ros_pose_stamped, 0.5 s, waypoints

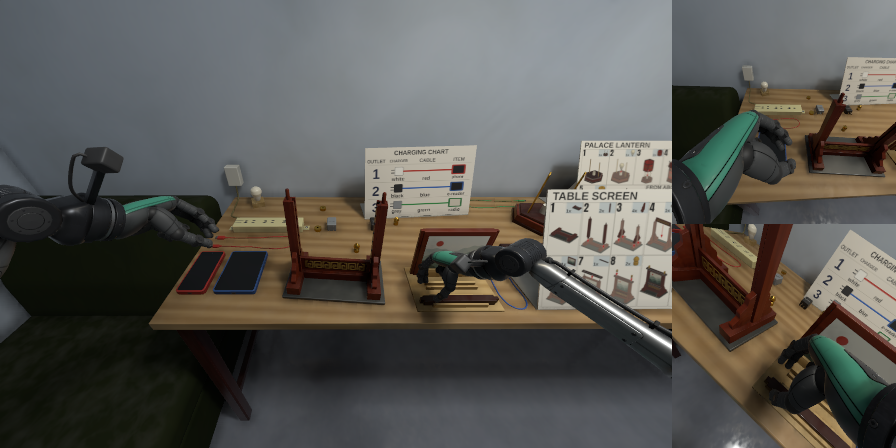R 521 -233 862, -5 20 -98, 96 29 1, 42, tips 15 19 124, 24 75 125, 6 75 125, -10 40 66, -21 39 60. L 490 244 1051, 16 -61 -77, -97 -25 0, 20, tips 15 -29 124, 24 -65 126, 6 -64 125, -10 -40 66, -22 -39 59. Base. Head 0 30. Camera 136 0 1335, 81 0 -59, 0 -100 0
right_pose: {position: {x: 0.5215, y: -0.2335, z: 0.8621}, orientation: {x: -0.593, y: -0.798, z: -0.066, w: 0.079}}
right_gripper: {position: 0.0418}
right_thumb: {thumb_x: 0.0150, thumb_y: 0.0185, thumb_z: 0.1245}
right_index: {index_x: 0.0237, index_y: 0.0753, index_z: 0.1252}
right_middle: {middle_x: 0.0065, middle_y: 0.0754, middle_z: 0.1255}
right_ring: {ring_x: -0.0096, ring_y: 0.0398, ring_z: 0.0661}
right_little: {little_x: -0.0214, little_y: 0.0388, little_z: 0.0597}
left_pose: {position: {x: 0.4895, y: 0.2437, z: 1.0515}, orientation: {x: 0.744, y: -0.577, z: 0.267, w: 0.204}}
left_gripper: {position: 0.0200}
left_thumb: {thumb_x: 0.0148, thumb_y: -0.0295, thumb_z: 0.1243}
left_index: {index_x: 0.0236, index_y: -0.0646, index_z: 0.1257}
left_middle: {middle_x: 0.0062, middle_y: -0.0643, middle_z: 0.1255}
left_ring: {ring_x: -0.0099, ring_y: -0.0405, ring_z: 0.0660}
left_little: {little_x: -0.0216, little_y: -0.0395, little_z: 0.0594}
base: {forward: 0.0000, left: 0.0000, turn_left: 0.000}
head: {pan: 0.000, tilt: 0.524}

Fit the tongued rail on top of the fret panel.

right_pose: {position: {x: 0.5204, y: -0.2313, z: 0.8350}, orientation: {x: -0.594, y: -0.798, z: -0.059, w: 0.080}}
right_gripper: {position: 0.0259}
right_thumb: {thumb_x: 0.0151, thumb_y: 0.0273, thumb_z: 0.1245}
right_index: {index_x: 0.0237, index_y: 0.0684, index_z: 0.1252}
right_middle: {middle_x: 0.0065, middle_y: 0.0662, middle_z: 0.1255}
right_ring: {ring_x: -0.0096, ring_y: 0.0398, ring_z: 0.0662}
right_little: {little_x: -0.0212, little_y: 0.0388, little_z: 0.0597}
left_thumb: {thumb_x: 0.0149, thumb_y: -0.0289, thumb_z: 0.1243}
left_index: {index_x: 0.0237, index_y: -0.0644, index_z: 0.1257}
left_middle: {middle_x: 0.0062, middle_y: -0.0640, middle_z: 0.1254}
left_ring: {ring_x: -0.0099, ring_y: -0.0405, ring_z: 0.0662}
left_little: {little_x: -0.0215, little_y: -0.0391, little_z: 0.0590}
base: {forward: -0.0001, left: 0.0000, turn_left: 0.000}
